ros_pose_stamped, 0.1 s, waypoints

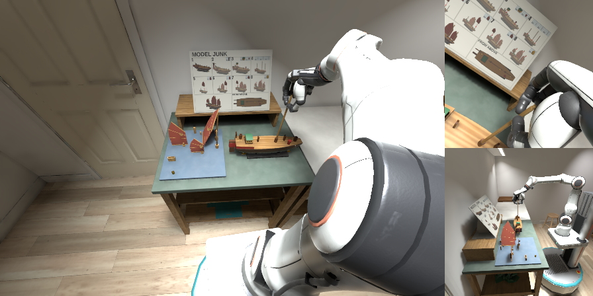R 553 -203 280, 11 1 -99, 99 -7 11, 0, tips 24 52 154, 27 79 157, 9 64 88, -14 61 79, -32 58 74. Base. Head -8 47. Camera 19 145 648, 67 -9 -73, -14 -99 0
pose: {position: {x: 0.5526, y: -0.2029, z: 0.2802}, orientation: {x: 0.730, y: 0.682, z: 0.042, w: 0.033}}
gripper: {position: 0.0000}
thumb: {thumb_x: 0.0242, thumb_y: 0.0518, thumb_z: 0.1538}
index: {index_x: 0.0266, index_y: 0.0788, index_z: 0.1570}
middle: {middle_x: 0.0091, middle_y: 0.0642, middle_z: 0.0883}
ring: {ring_x: -0.0140, ring_y: 0.0615, ring_z: 0.0793}
little: {little_x: -0.0322, little_y: 0.0577, little_z: 0.0743}
base: {forward: 0.0000, left: 0.0000, turn_left: 0.000}
head: {pan: -0.140, tilt: 0.822}

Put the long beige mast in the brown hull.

pose: {position: {x: 0.5523, y: -0.2027, z: 0.2802}, orientation: {x: 0.730, y: 0.682, z: 0.039, w: 0.028}}
gripper: {position: 0.0055}
thumb: {thumb_x: 0.0242, thumb_y: 0.0458, thumb_z: 0.1538}
index: {index_x: 0.0256, index_y: 0.0868, index_z: 0.1570}
middle: {middle_x: 0.0091, middle_y: 0.0632, middle_z: 0.0913}
ring: {ring_x: -0.0140, ring_y: 0.0605, ring_z: 0.0813}
little: {little_x: -0.0312, little_y: 0.0567, little_z: 0.0753}
base: {forward: 0.0000, left: -0.0002, turn_left: 0.000}
head: {pan: -0.139, tilt: 0.810}
